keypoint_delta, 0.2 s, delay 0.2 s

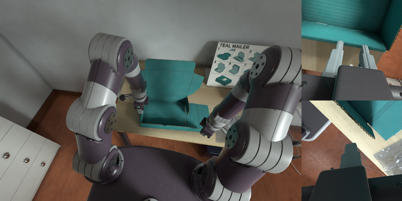R 282 688 244, 0 100 1, 65 0 76, 0. L -59 685 391, -1 100 2, -9 2 -100, 32. Base. Camera 1527, 0 83 55, 100 0 0

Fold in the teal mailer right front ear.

R501532501500499500501499499 L501503499498500460503499540 B500500500
